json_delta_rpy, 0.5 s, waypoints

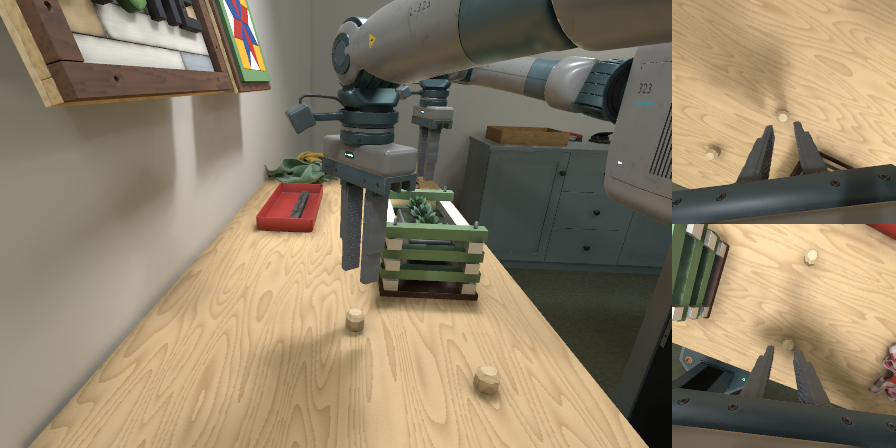R 441 -303 912, 0 0 -100, 24 -97 0, 32. L 620 198 895, 0 0 -100, 57 -82 0, 32. Base. Camera 644 652 1127, 2 -94 -35, -100 -3 3

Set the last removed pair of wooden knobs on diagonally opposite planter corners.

{"right": {"position": {"x": -6.5, "y": -14.0, "z": -54.5}, "rotation": {"roll": -0.1, "pitch": 0.1, "yaw": 3.7}}, "left": {"position": {"x": 2.7, "y": 3.5, "z": -37.3}, "rotation": {"roll": 0.0, "pitch": 0.1, "yaw": 5.8}}}
